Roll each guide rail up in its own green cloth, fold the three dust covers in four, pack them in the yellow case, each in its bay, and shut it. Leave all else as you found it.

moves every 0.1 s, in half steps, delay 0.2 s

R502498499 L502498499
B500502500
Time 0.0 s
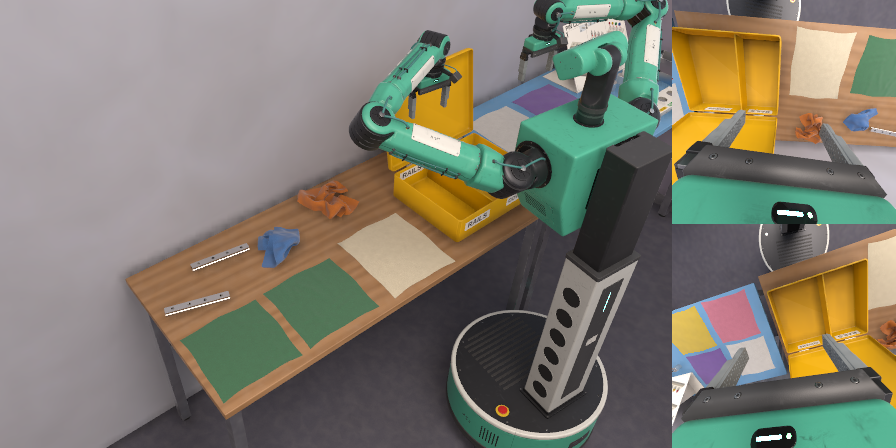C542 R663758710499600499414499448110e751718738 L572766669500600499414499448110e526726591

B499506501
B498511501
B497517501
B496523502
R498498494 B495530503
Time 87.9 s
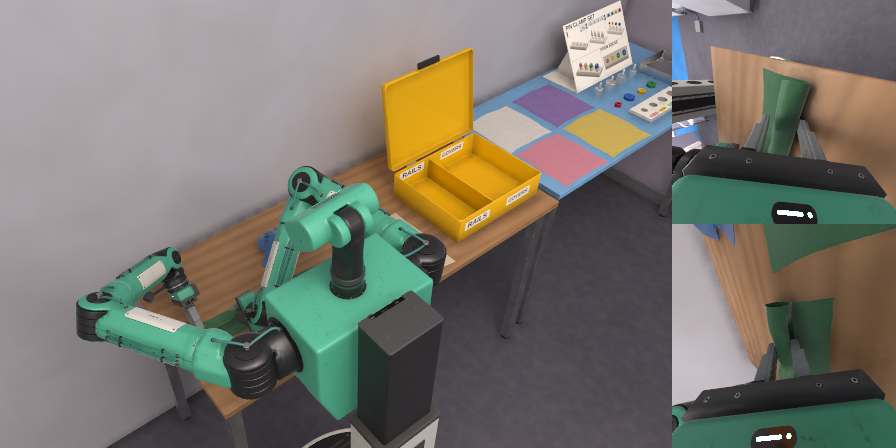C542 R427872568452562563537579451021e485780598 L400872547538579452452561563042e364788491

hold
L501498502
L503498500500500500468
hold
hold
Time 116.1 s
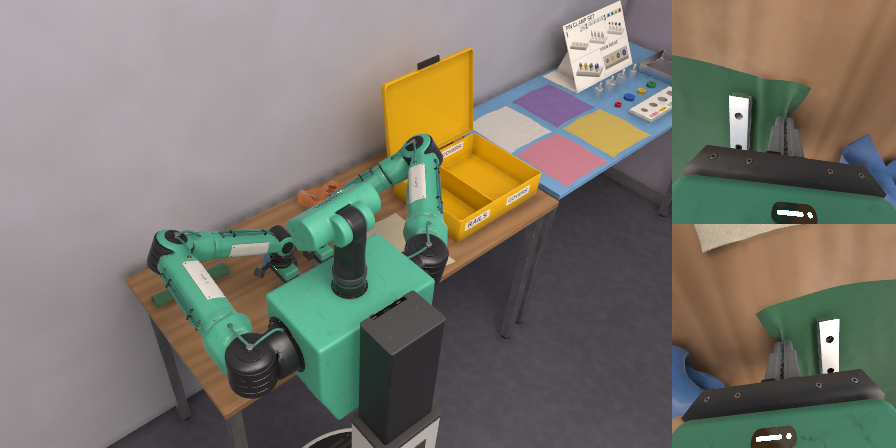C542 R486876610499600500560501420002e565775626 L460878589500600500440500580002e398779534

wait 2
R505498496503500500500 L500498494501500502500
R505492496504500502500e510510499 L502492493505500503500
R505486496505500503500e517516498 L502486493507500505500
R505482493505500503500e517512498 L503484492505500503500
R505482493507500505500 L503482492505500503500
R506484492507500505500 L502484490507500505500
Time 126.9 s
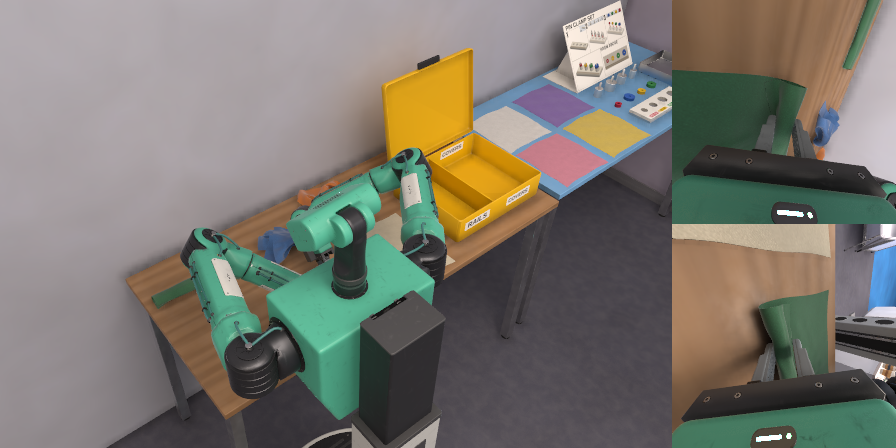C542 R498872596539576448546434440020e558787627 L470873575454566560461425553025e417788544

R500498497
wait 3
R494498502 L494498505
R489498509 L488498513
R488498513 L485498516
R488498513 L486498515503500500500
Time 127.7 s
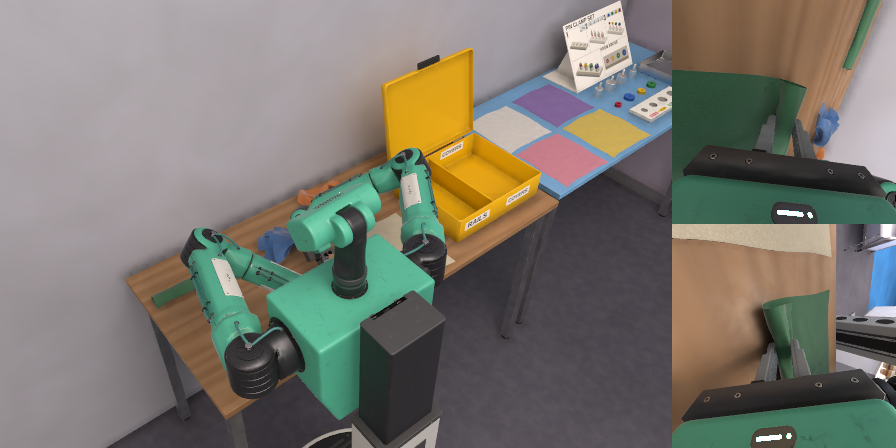C542 R496872597539576447546434440020e557788627 L469873576454566560461425553025e416787543

R488498513 L486498515
R489498512502500499500 L488498516
R488496513 L488498516
R488496513 L486498515
R486498512e483500499 L486498515
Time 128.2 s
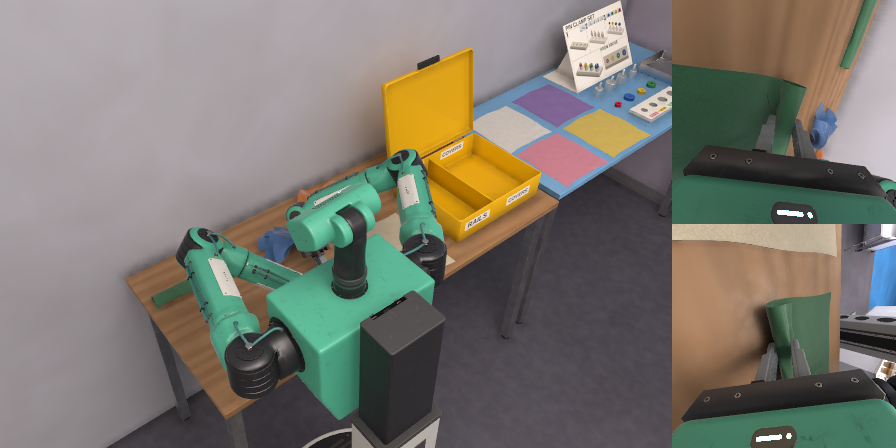C542 R494872601540576448545434440020e554788627 L466873580454565560461424553025e413786542

R488498513e483498499 L486496515
R488498513e486500499 L488496516
R489498512e486504499 L489496515
R488498513e483504499 L486496515
R488498511e480502499 L486496515
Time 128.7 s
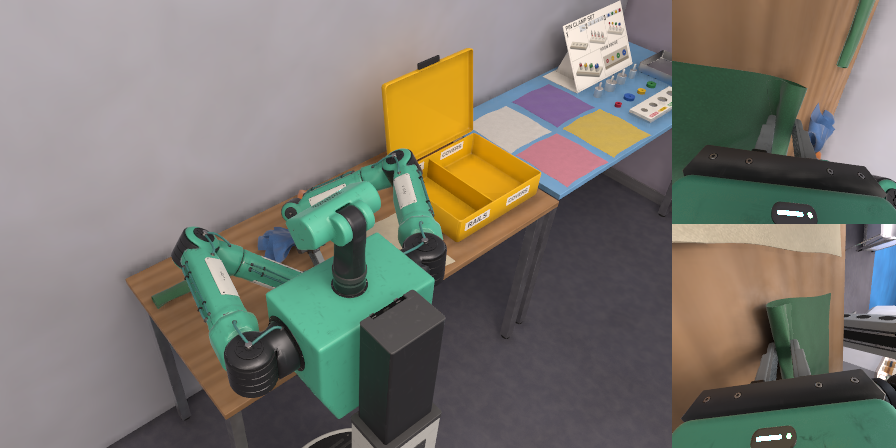C542 R490872606539576448545434439020e550788627 L462873585454566560461424553025e411785541

R493496504e486502499
L498496501
R502498496
hold
L500496500502498499510
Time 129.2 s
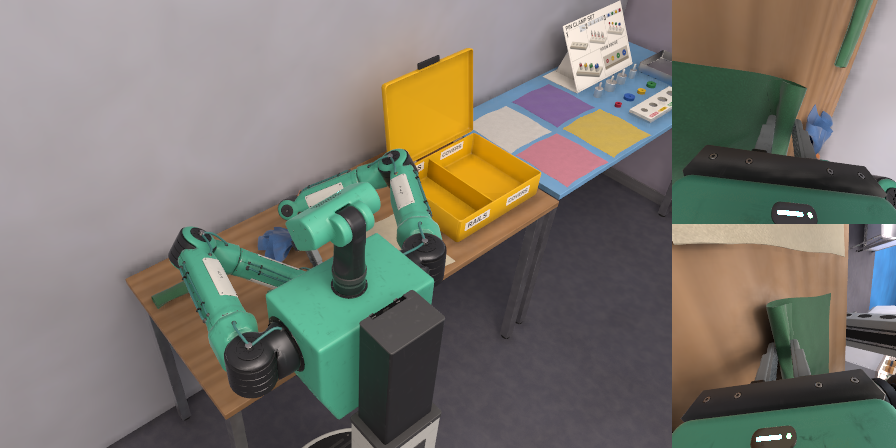C542 R488872608540576448545435439020e549788627 L460873587454565560461424553025e410784541

L500494500503498497508
L502492499503498497510
L503496495
R500496497498498501500 L505492493502500499507
R500496497 L506486489497500497500
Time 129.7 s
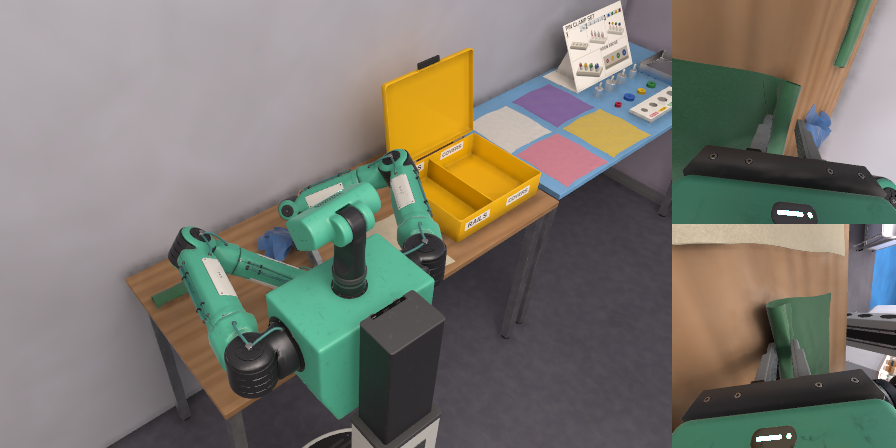C542 R488872608539576448545435439020e549788627 L460872588454565560460424552036e410784541

L508486485492500494503
R500496497508500506500 L508488488487500488500
R502498496519500515500 L505492490481500485503
R502498496524500519500 L502494493477500483500
R502500496526500520500 L502496496477502483503
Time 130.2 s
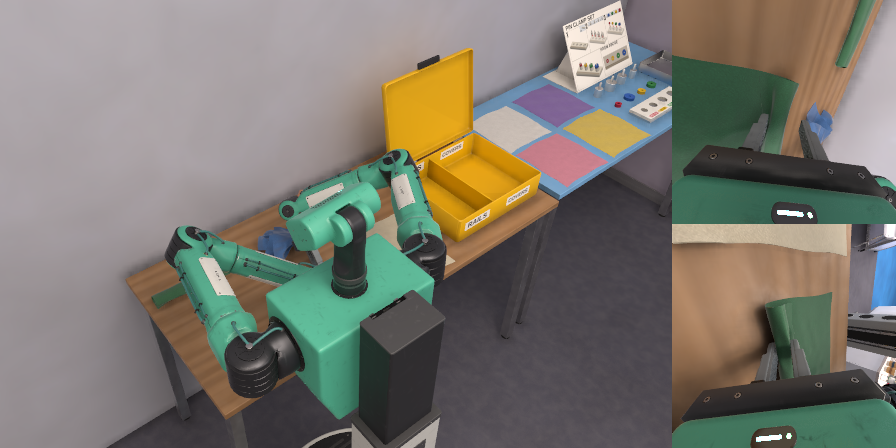C542 R488873608537579451548439437020e552787627 L462869585459573555455432557049e406782538

R502502496526500520500 L502496499478502482500
R500502497526500520500 L500496497477500480503
R500502497526500520500e528482499 L500496497476500481500e478494484
R502502496526500520500 L500498497477500483500
R502504496524500519500 L502498499478500482500
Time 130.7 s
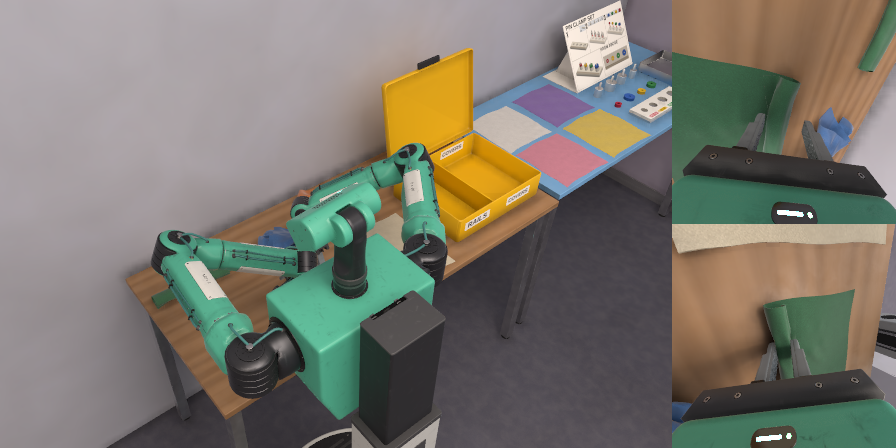C542 R489873607520594473557466425020e562781627 L463869585474589537445455571055e398780534

R502502496524500519500 L499498498478500482500
R500502497526500520500 L499498498477502483500
R502502496526502520500e523496496 L499498498477502483500
R502500496524502519500 L499498498477500483500
R502498496524500519500 L499498498477500483500
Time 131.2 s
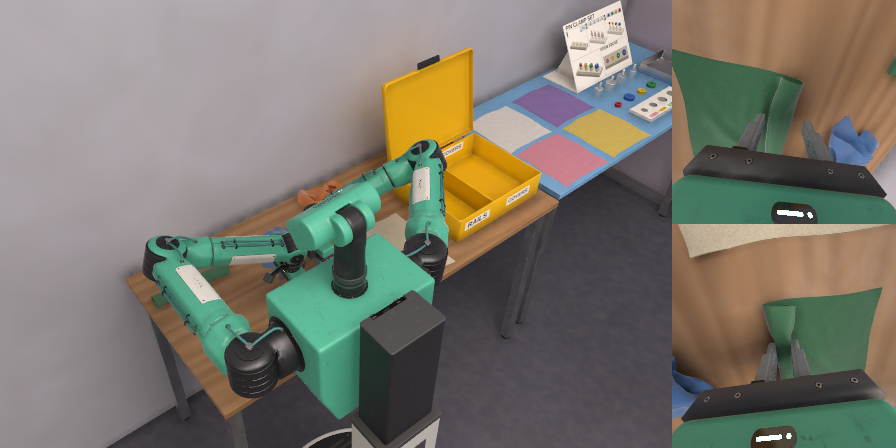C542 R489874607502600498561497421020e571779626 L463869585490598515441481578055e394783530

R502498496526500520500 L499498498478500482500
R502498493526500520500 L500500497478500482500e497518497
R502498493526500520500 L499500498477500483500
R503498495524500519500 L499498498477500483500
R502498496524500519500 L500500497477500483500
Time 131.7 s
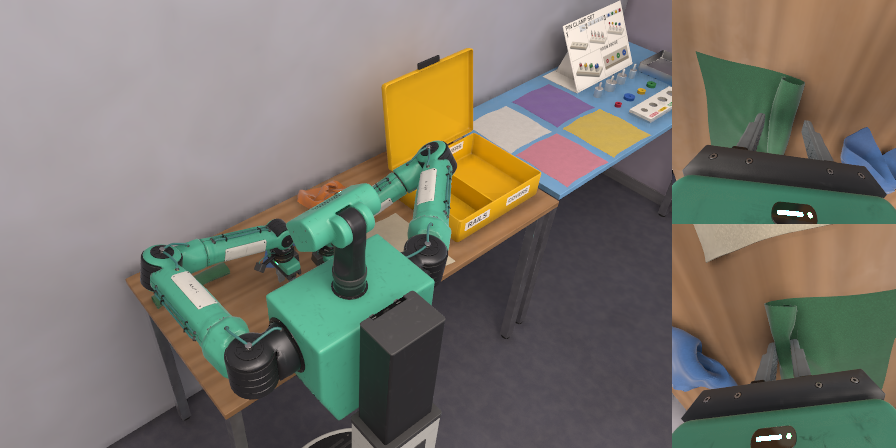C542 R490873606483596522558528423020e577781625 L463869585507600493440509579055e392789529

R502498496526500517500 L500502497478500484500
R500498494527500519500e507528499 L500504497477502483500
R500498494526500520500 L500504494478502482497
R502496496526500520500 L500504494478500482500
R503496495526500520500 L503506495477500483497
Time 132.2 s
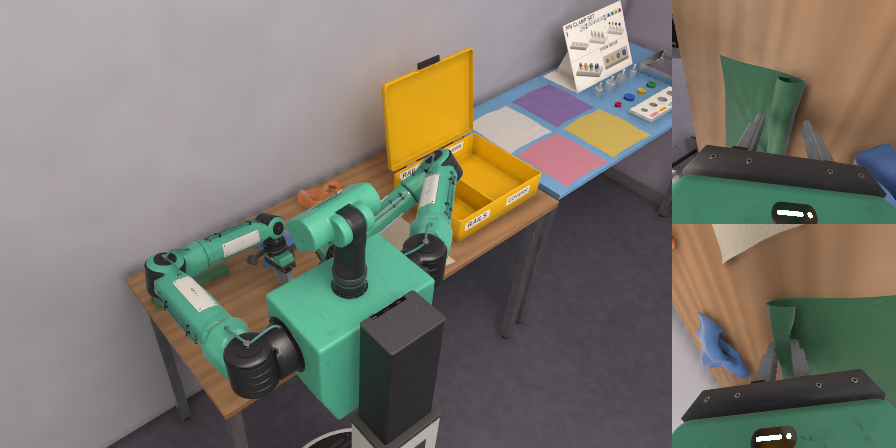C542 R490873605465581546549558435020e581789624 L463869585525592470445539574054e394797529

R502494496526500520500 L503504495477500483500
R502492496524500519500 L503502495478500484496
R499494496518500514500 L502504493485500489500
L505508490493500495494
L505510488
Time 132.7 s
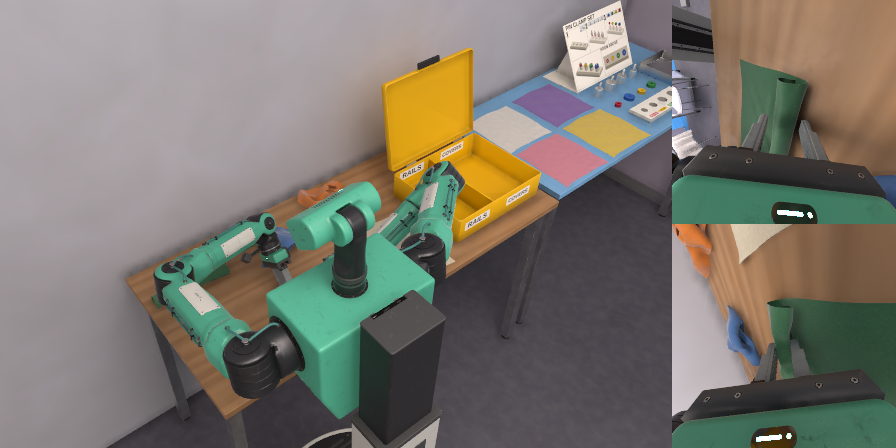C542 R491873605453563561539577450020e582799622 L463871584537580453452560564047e399805531

L505506490500500500490
R500496497 L503504495
R502496499501502502500
R499496498 L500500497
hold
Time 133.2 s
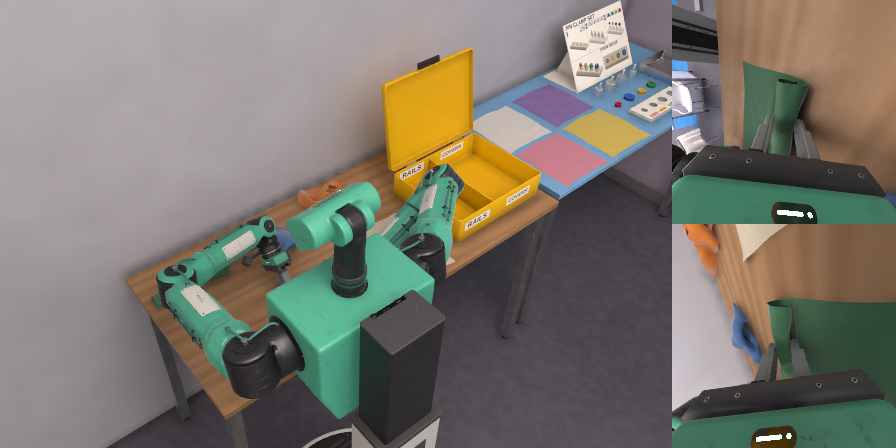C542 R491873605452562562539578451020e582799622 L465873582538579451453562563031e399807530

hold
L500498497500500500469
hold
hold
hold
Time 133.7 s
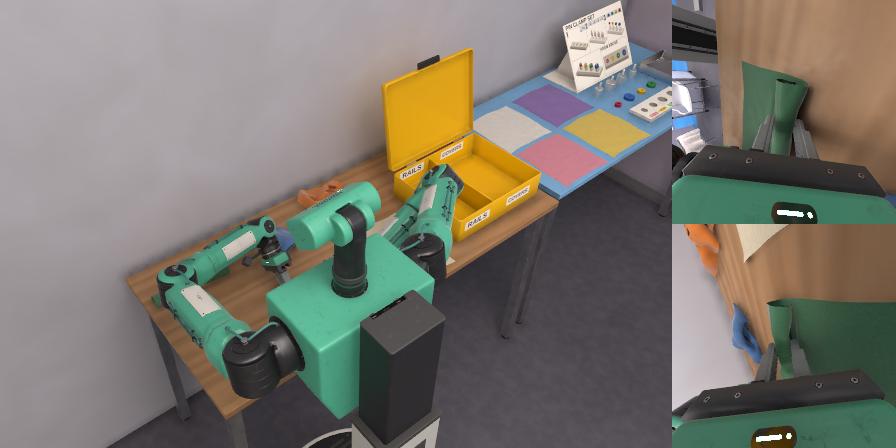C542 R491872604452562563538579452020e582799622 L464873583538579451452562563024e399807530

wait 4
R498492501498504504510 L502498496500502500500
R498490501498504504512 L502498493
R502492496 L500496494500502500500
R503490492500502500506
R506484489496502498500 L500496497
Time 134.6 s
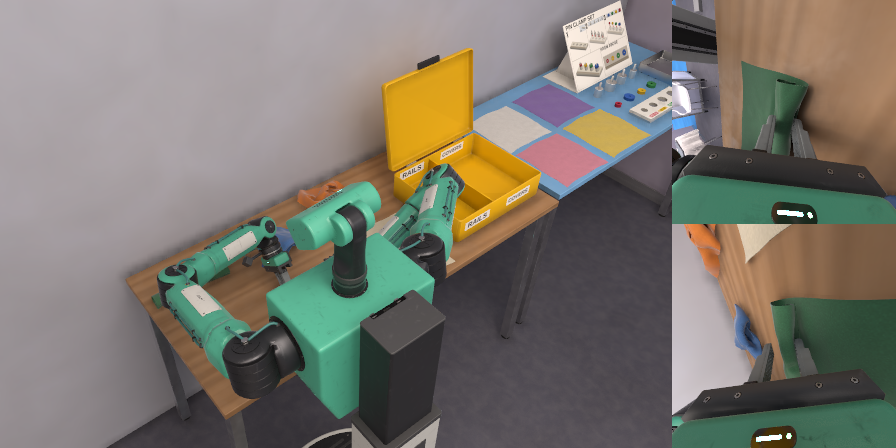C542 R491871605452562563536579450032e583799622 L465874582537579451452561563024e399807531

R509484486489500494504 L500498497503502500500
R506488489484500488500 L502498496512502508500e492482499
R505494493477500480505 L502500496522500516500
R503494495473500478500 L500500494526500517500
R502494496473500481505 L500502494526500517500
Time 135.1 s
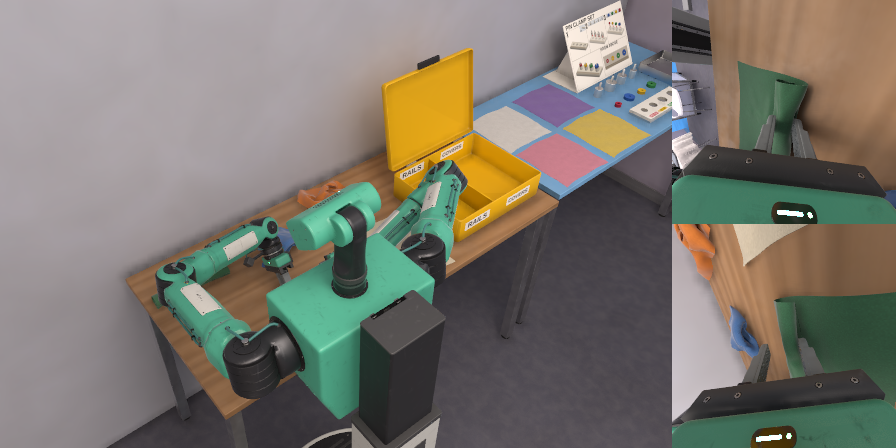C542 R493869603459573554543568441047e584794622 L465874582531585458449552568024e397803530

R502498496474500480500 L503502495526500517500
R500498497473500478503e488462505 L502504496526500520500e490466498
R500496497473498478500 L502504496526500520500
R502496499473500478500 L502504496526500517500
R502498499472500480500 L500506494526500517500
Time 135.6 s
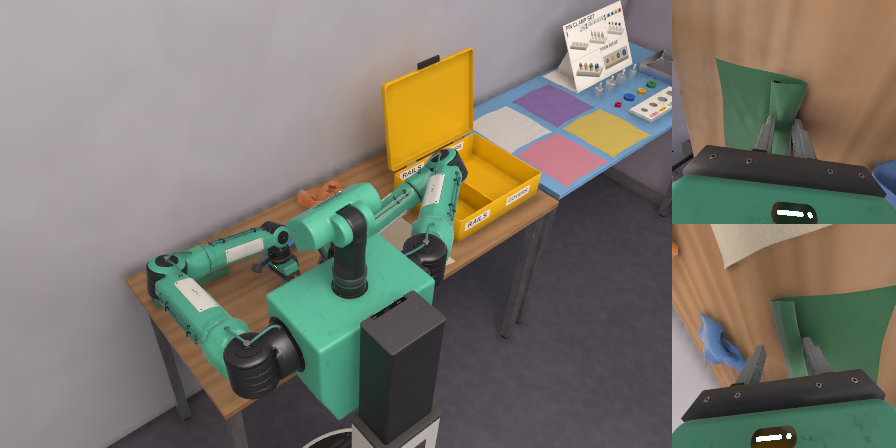C542 R493868602475591533554541427055e583784623 L465874581514597481442523578024e394794529

R499496498473500481500 L500506494526498520500
R499498498474500480500 L502504496526498520500
R499498498473500478500 L500502494524500519500
R499498498473500478500e468488507 L500502494526500517500e512472514
R500498500474500480500 L500500494526500520500
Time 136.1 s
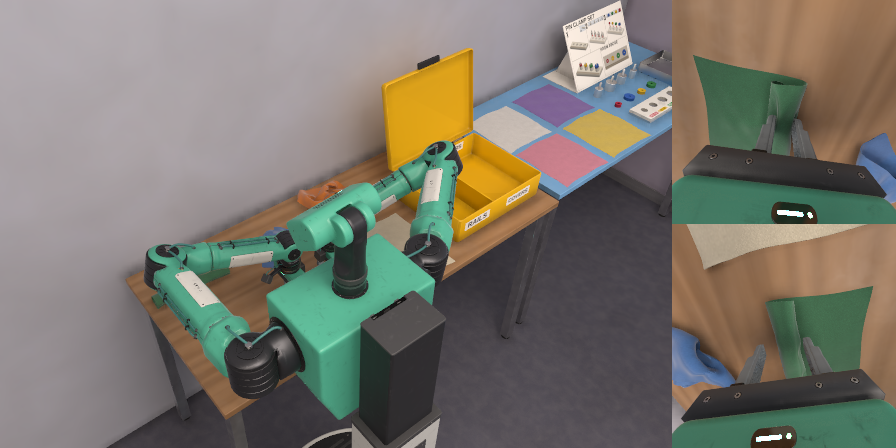C542 R493868602494600507559509420055e578779624 L466875580496600507440492580024e394787531

R502498499474500480500 L500500494526500520500
R500500497473500478500 L500500494526498520500
R499502498473500478500 L499500496526498520500
R500502497472500480500 L499500496526500520500
R502502496474500480500e464512505 L499500496526500520500
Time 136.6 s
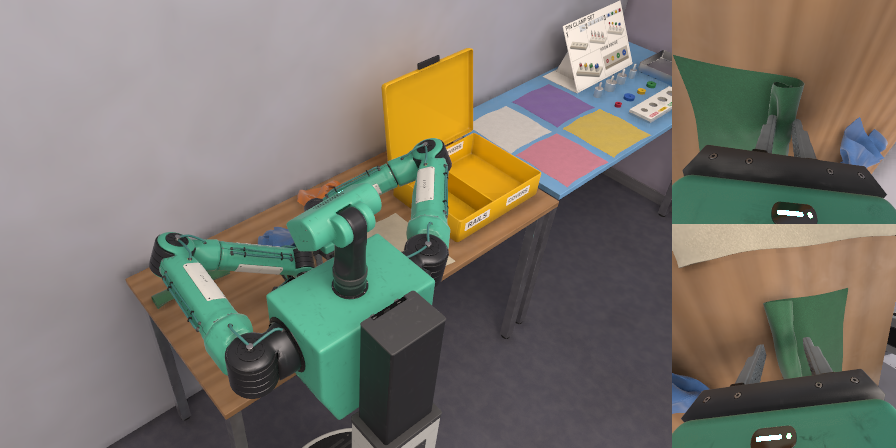C542 R493868602513597481558477422055e570779626 L467874580478592531444462574024e400782535

R502504496474500480497 L499500496527498522500
R502504496474500480500 L499498496527498522500
R502504496474500480496 L500498497526500520500
R502502493474500480500e456520501 L500496497526500520500
R503502492476498481493 L502494496524498519500
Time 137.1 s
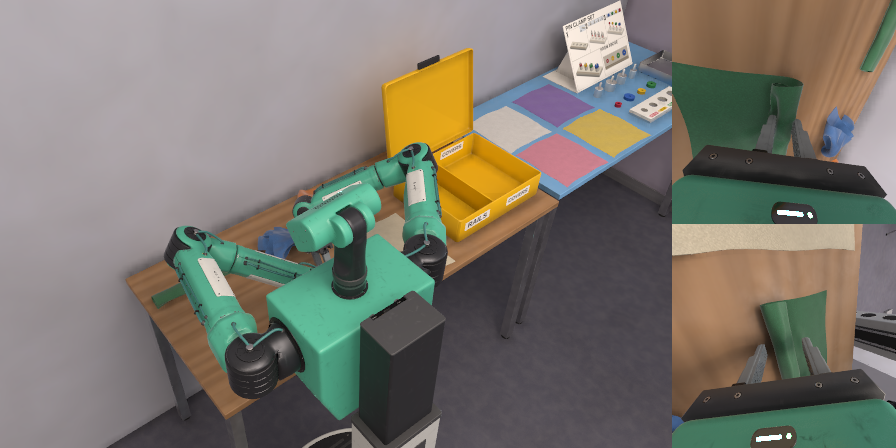C542 R493869602531585457551447432051e560784627 L467873579462576553455435561024e410782541

R505504490485498489500e479516500 L502494496515498511500e517522507
R508508488495500497493 L500496497505500503500
R506508489
R503506492502500499489
R502504496
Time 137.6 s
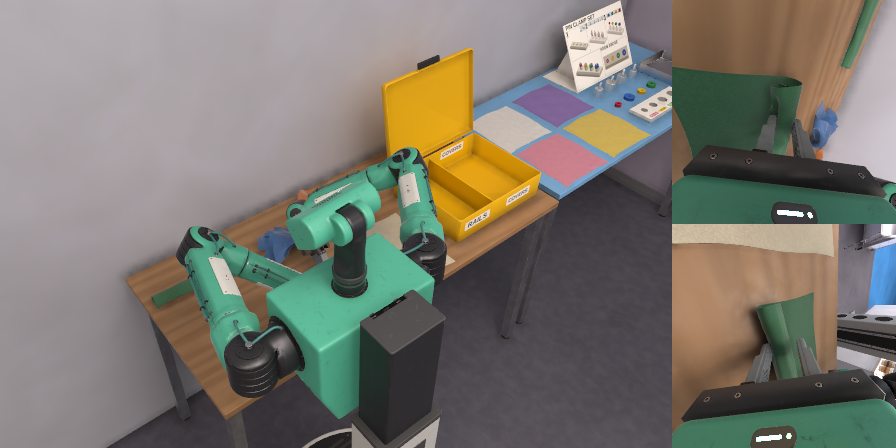C542 R494871600538575447546434440037e556787627 L467873579455566560461425553023e414786543

R500502497
hold
hold
R500498497500500500473
hold
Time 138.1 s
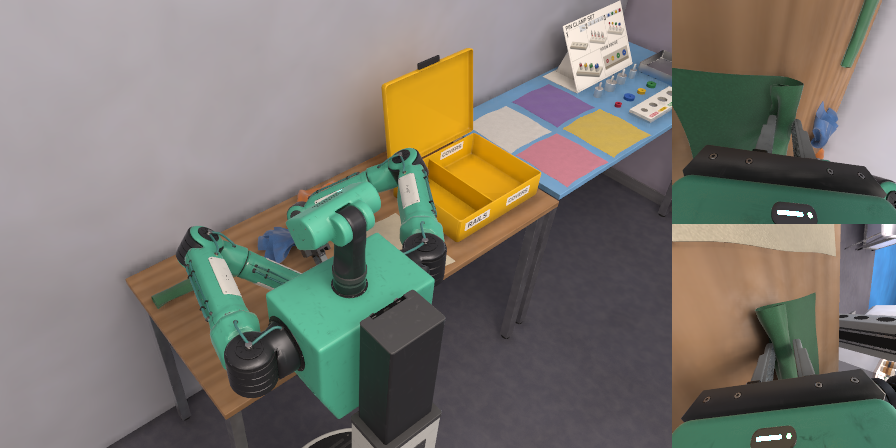C542 R494872600539576447546435440027e556788627 L467873579455566560461425553023e414785543

hold
hold
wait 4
R494496502 L492496507
R488496511 L488496513
R486498512 L485496516
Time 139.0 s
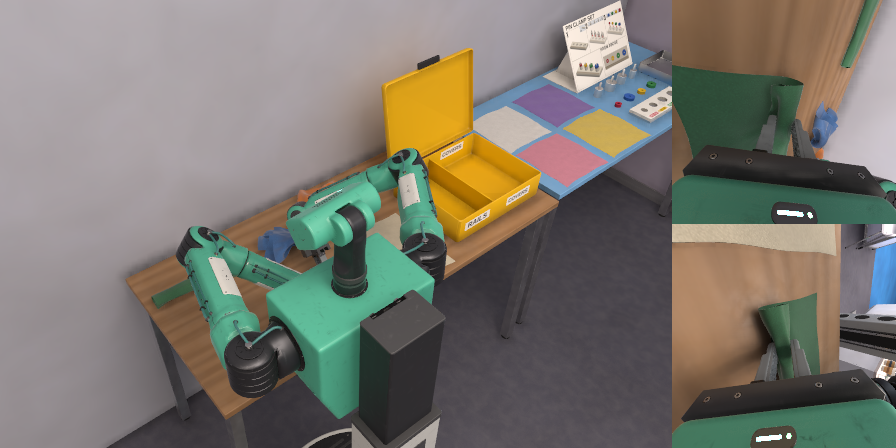C542 R494872601538576447545435439020e555788627 L467873579455566560461425553023e414785543

R486498512 L485498516
R488496513 L486496518503498500500
R488496513500498500500 L486496518
R489496512 L486496518
R486496512 L485496516
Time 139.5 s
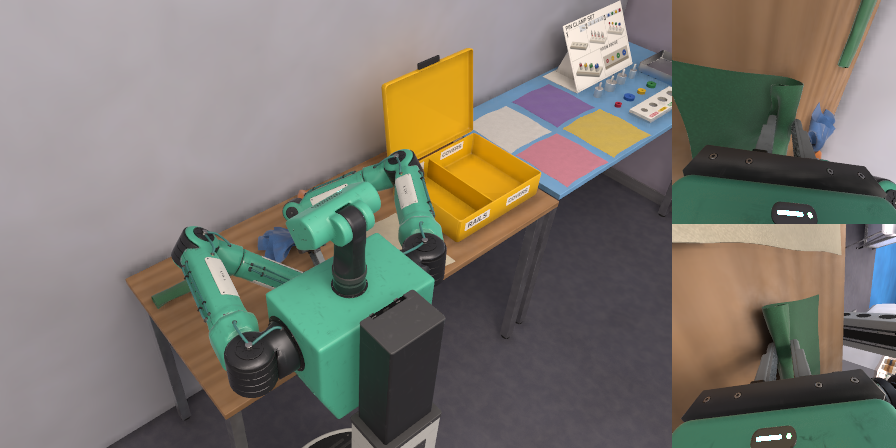C542 R490872605538576447545435439020e552789627 L463873584455566560461425553023e412784541

R486496512e477500499 L485496516
R488498513e477498499 L486496518501498502500
R488498513500496500500 L485496519
R488496511 L485496516503498500500
L489494509
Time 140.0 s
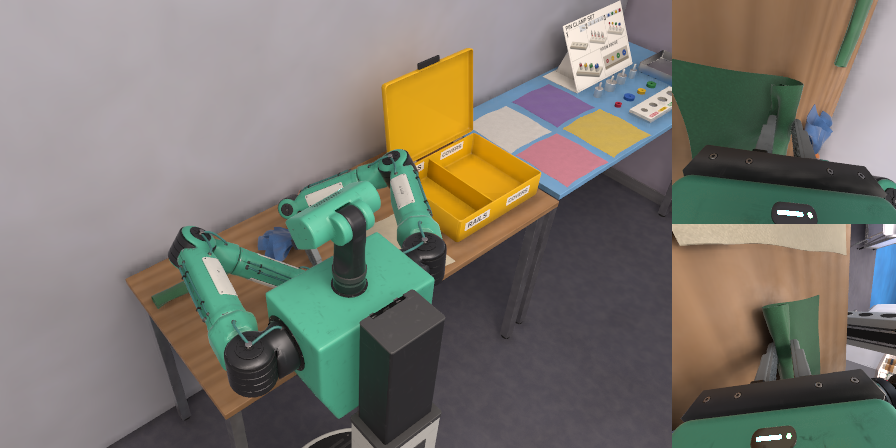C542 R487872610539576447546435440020e547789627 L459873589455566560461425553023e410783541

hold
R502496496 L500496500
hold
L498496501503498500510
L498496501503498500507
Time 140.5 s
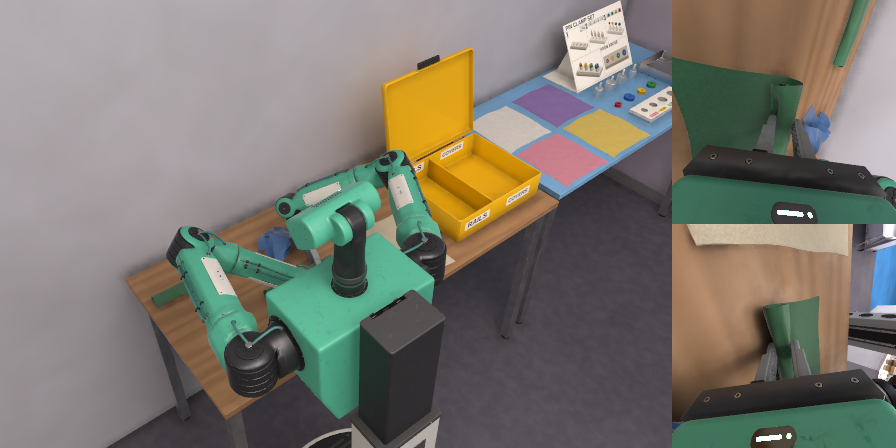C542 R486872611539576448545435439020e546789626 L458873590454566560461424553023e409783540

R500496497497498500500 L500498500
R500496497 L503494500502500499504
L505490496502500499510
L506486489497500497500e499488498
L508486485492500494504
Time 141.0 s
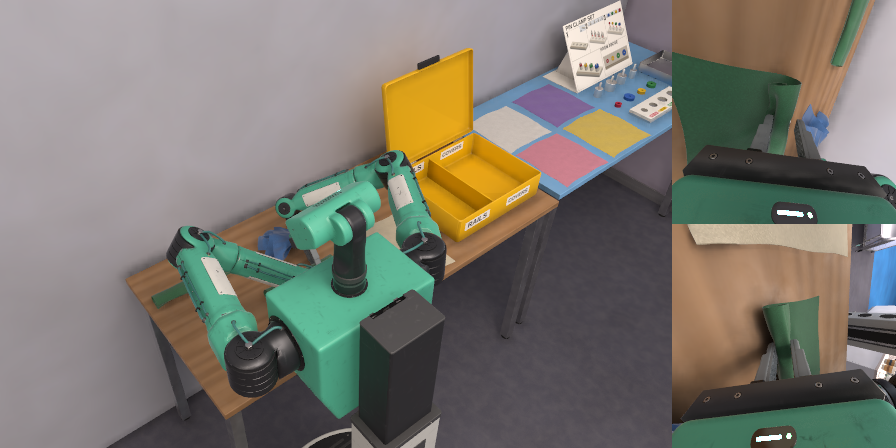C542 R486872611540575447545434440020e546789626 L458871591454565561460424551041e409783540

R500496497507500505500 L506486489486500491500
R500498497518500514500 L503492492482500486503
R502498496524500519500 L502494493480500483500
R502498496526500520500 L503496495477500483504
R502498496526502520500e534478502 L502496496476500481500
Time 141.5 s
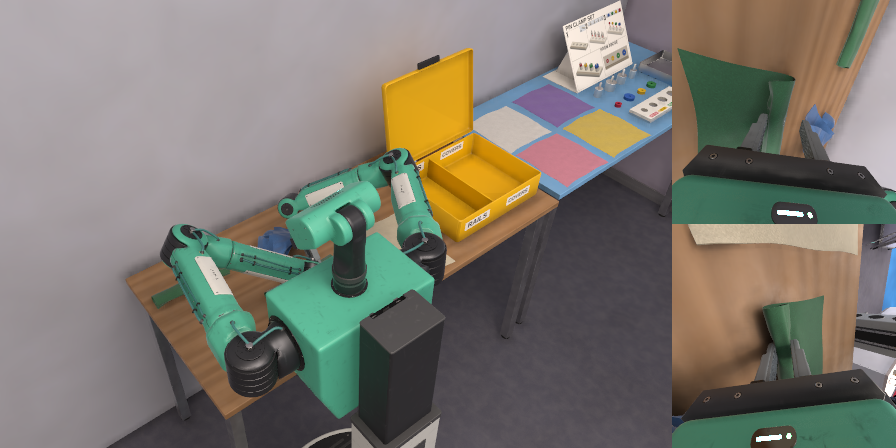C542 R486873611533584457551445434020e551786627 L460869588462577551453437561048e404779538

R502498496524502519500 L500496497477500480503
R500498497524500519500 L500496497478500482500e474498483
R502500496526500520500 L500498497478500482500
R502500496526500520500 L500498497477502483500
R502500496526500520500e527486497 L500498497477502483500
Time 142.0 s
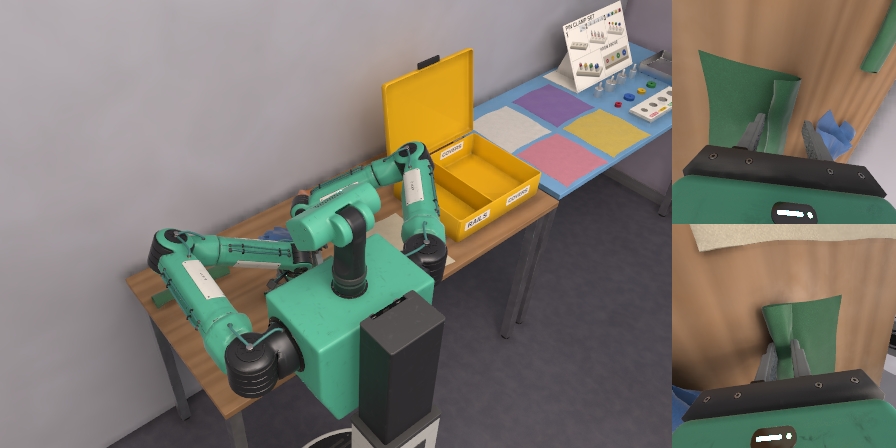C542 R487873610516596479559474424020e562781627 L460869588477592532444461573055e398779533

R502500496524502519500 L499498498477500483500
R500500494526502520500 L497498500477500483500
R500500494526500520500 L499500498478500482500
R500498494524500519500 L500498497478500482500
R502496496524500519500 L499498498477500483500
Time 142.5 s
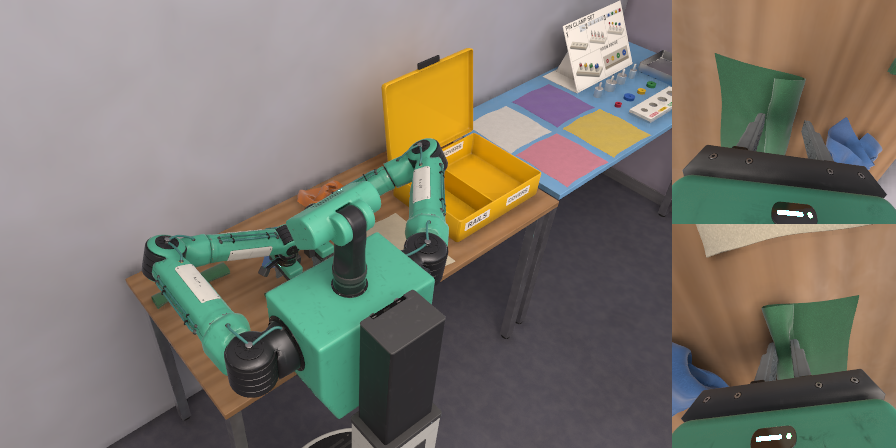C542 R487874609497600504561505421020e570779626 L460869588493599510440488579055e394782530

R502496496526500520500e519502497 L499498498477500483500
R502496496526500520500 L499498498478500482500
R499496496526500520500 L499500498477500483500
R500496494524500519500 L499500498477500483500
R502496496526500520500 L500502497477500483500
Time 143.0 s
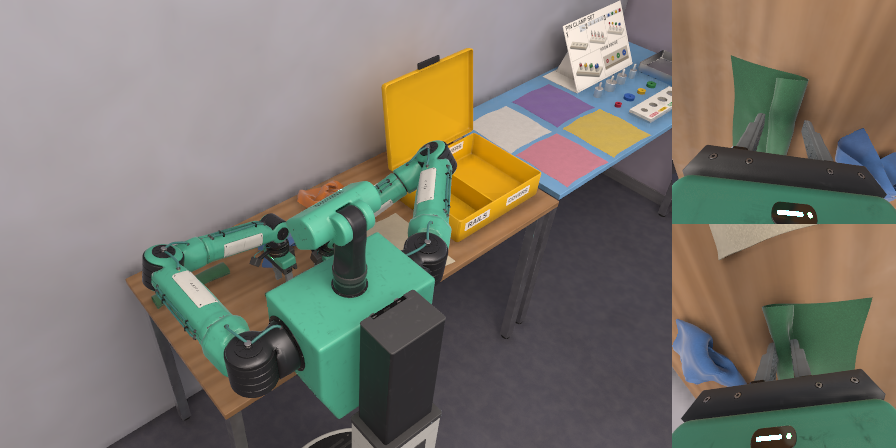C542 R488873609478594528557535426020e576781625 L460869588510599487440516579055e393790530

R502496496526500520500 L500504497477500483500e512524508
R500496494526502520500e510528499 L502504496477500483497
R502496496526502520500 L502502496478500482500
R500496494526500520500 L500502494478500482497
R500496494526500520500 L502506493477500483500
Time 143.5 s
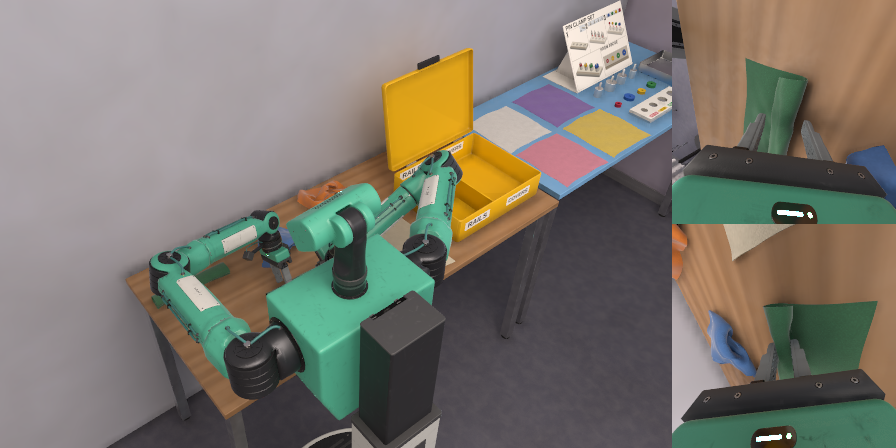C542 R488873608462579549547562437020e580789624 L461870588527590466445543572052e396797531

R500494494526500520500 L503504495478500484496
R500494497519500515500e509536492 L503506492484500488500
R500494497 L505508490493500495495
L506508489
L505506490500500500489
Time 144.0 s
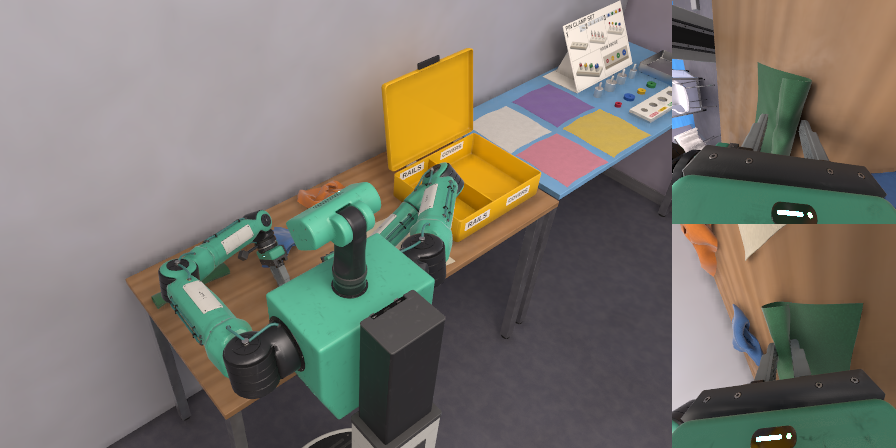C542 R489872608453563562538578450020e582799622 L462872586537579452452561563041e400804532

L502504493
hold
L500500497
L500500497500500500469
hold
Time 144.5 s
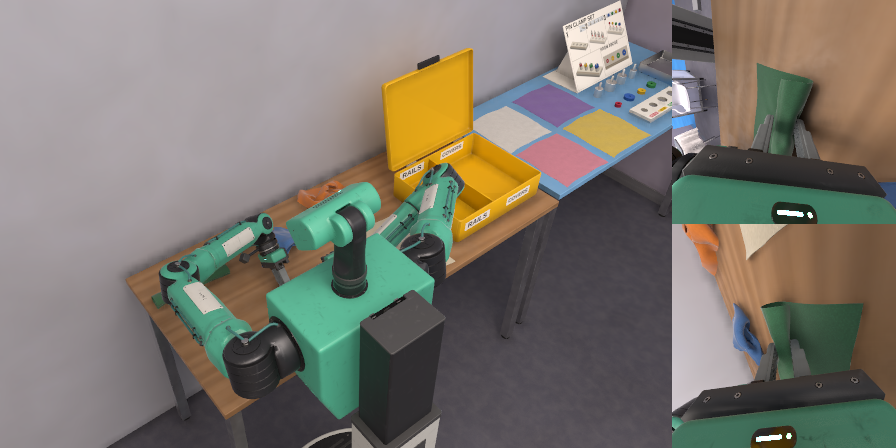C542 R489872608452563562538578450020e582798622 L462873586538579452452561563031e400805532

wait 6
R497494500501504504510 L500498494502504499500
R496490501501504504512 L501498492
R499490496 L502498493500502500500
R503490492500502500506
R506486489496502498500
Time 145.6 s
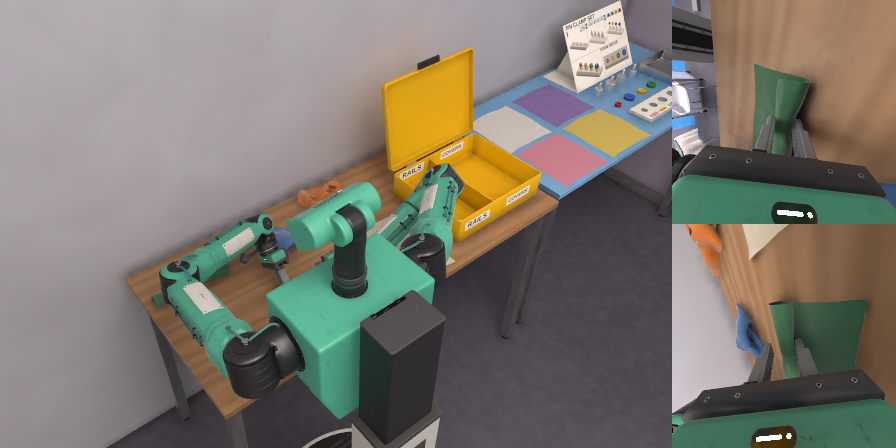C542 R488871608452562563537579450033e582799622 L462873585537579452452561563025e400805532

R508484488492500494504 L499498496503502500500
R506486489484500488500 L500498494512502508500
R503492492476500481504 L502500493522500516500
R503496495473500478500 L500502494526500517500
R502496496473500478505e495460507 L502502496526500517500e485470495
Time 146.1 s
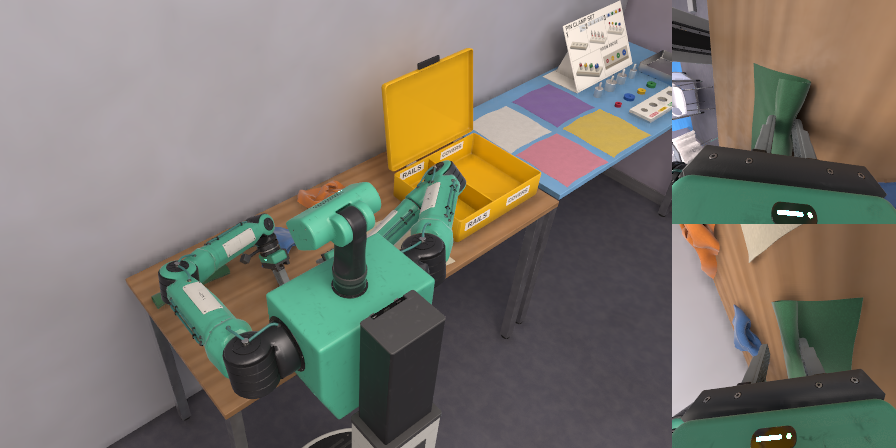C542 R490868606458571557542571443047e584793623 L462874585533584456450555567025e398802531

R502498496473500478500 L502502496526500520500
R500498497472500480500 L502504496526500520500
R500496497473500481500 L500504497527500519500
R500496497474500480500e483468505 L500506494527500519500e497488500
R502496499473500478500 L500506494526500517500e501470504
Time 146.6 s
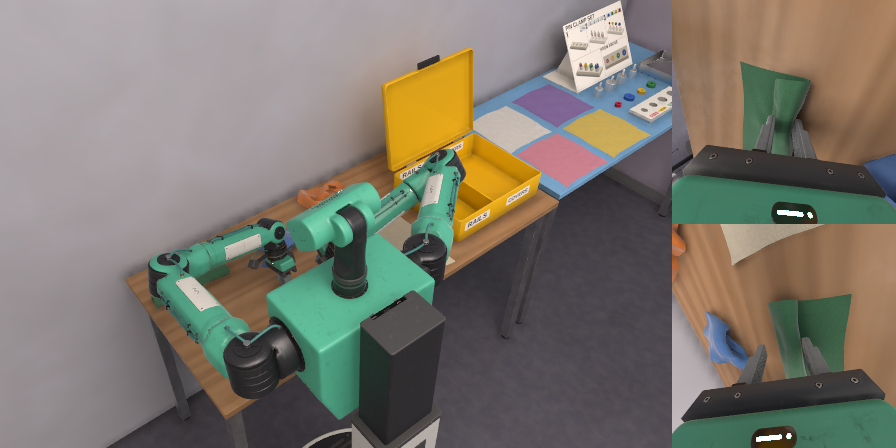C542 R490868605473590535553544427052e582784624 L463874584516596479443526578025e394794530

R500498500473500478503 L500504494524498519500
R500498500473500478500 L502502496526498520500
R500498497473500478500 L502500496526500520500
R500498497474500480500 L500498494524500519500
R499498498473500481500 L500496494526500517500
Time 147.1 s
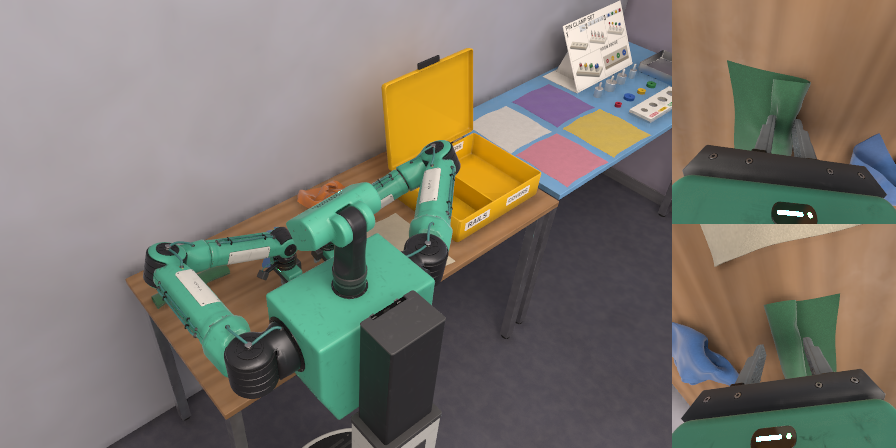C542 R490868605494600507559509420055e576778625 L464875584495600507441492580025e395785531

R499498498472500480500 L502496496527500519500
R499498498473500478500e463500506 L500496494526500520500
R500500497474500480500 L500496494526498520500
R500502497474500480500 L500498494526498520500
R502504496474500480500 L503498495526500520500e531494520
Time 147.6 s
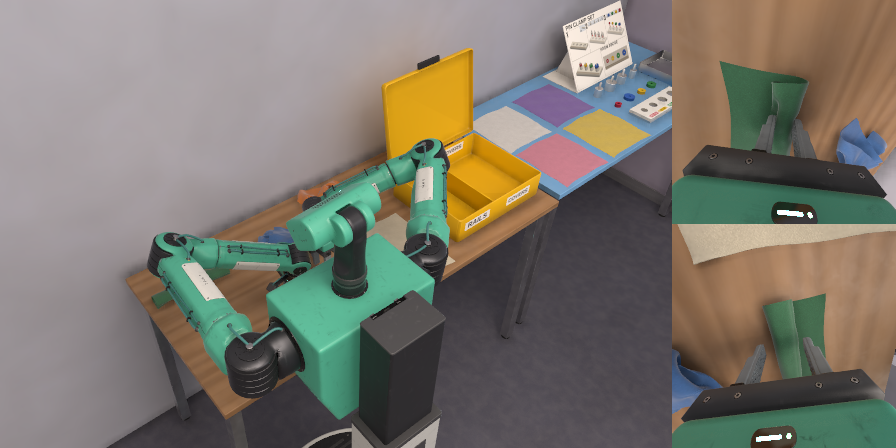C542 R490867605511598484558480421055e568779626 L464874583479593529444464575025e400781535

R503504497473500478497 L502496496526500520500
R502504496473500478500 L500496494524500519500
R500504494474500480497 L500496494526500517500
R502502493474500480500e460520500 L502494496527500519500
R503502492476498481493 L502492496524498519500e531522518
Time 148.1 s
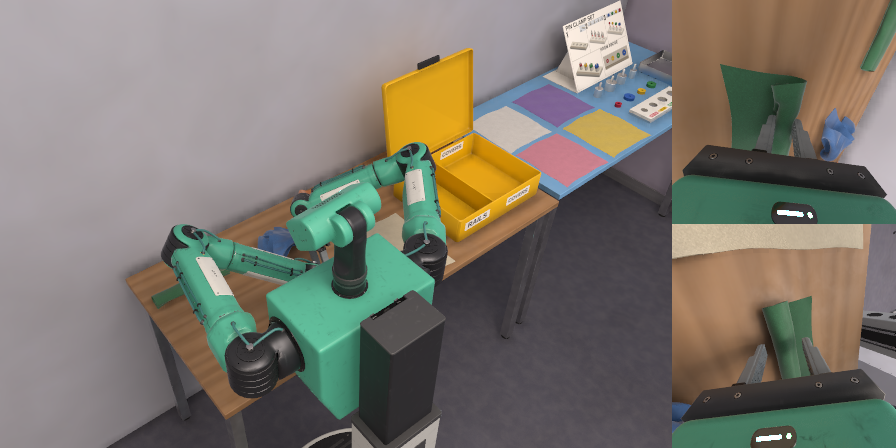C542 R490869605530586459551449431051e558785627 L464874582463578551454437563024e409781540

R505506490485498489500 L502494496515498511500e516518510
R508508488496500495493
R506506489
R506506492501500502489
R503506495
